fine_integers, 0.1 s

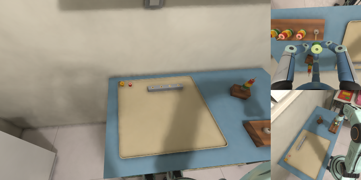R 201 -480 1011, 0 0 -100, 55 84 0, 29, tips 0 -21 146, 21 12 147, -20 12 146. Base. Camera 50 202 1469, 61 -7 -79, -11 -99 0
20070,-47961,101063,-8998,-30045,-5,2902,0,-2061,14611,2058,1156,14655,-2008,1183,14643,0,0,0

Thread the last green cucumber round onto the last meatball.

19333,-48089,99511,-9008,-30042,-8,1453,0,-1690,14470,1560,877,14463,-1542,959,14457,-2,-23,0
